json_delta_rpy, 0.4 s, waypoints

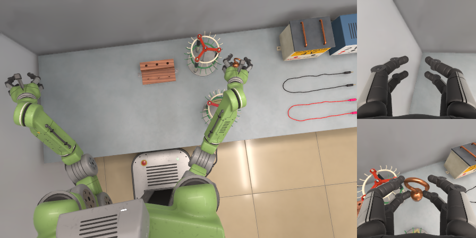R 573 -455 274, 75 -27 -60, -34 -94 0, 48, tips 18 -32 147, 18 32 147, -18 19 145, -18 -19 145. L 561 415 388, 67 42 -61, 22 -90 -38, 34, tips 18 25 147, 18 -25 147, -18 -26 146, -18 27 146. Base. Camera 235 -180 1345, 11 1 -99, -11 -99 -2

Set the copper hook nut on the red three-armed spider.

{"right": {"position": {"x": 70.9, "y": 68.2, "z": 1.1}, "rotation": {"roll": 0.0, "pitch": -0.3, "yaw": -13.5}, "thumb": {"thumb_x": 0.0, "thumb_y": -0.1, "thumb_z": 0.0}, "index": {"index_x": 0.0, "index_y": 0.1, "index_z": -0.1}, "middle": {"middle_x": 0.0, "middle_y": -17.4, "middle_z": -6.9}, "ring": {"ring_x": 0.0, "ring_y": 17.3, "ring_z": -6.8}}, "left": {"position": {"x": 0.2, "y": 0.2, "z": -0.2}, "rotation": {"roll": -0.1, "pitch": 0.0, "yaw": 0.0}, "index": {"index_x": 0.0, "index_y": -0.1, "index_z": -0.1}, "middle": {"middle_x": 0.0, "middle_y": -0.1, "middle_z": -0.1}, "ring": {"ring_x": 0.0, "ring_y": -0.1, "ring_z": 0.1}}, "base": {"forward": 0.1, "left": 0.1, "turn_left": 0.0}}
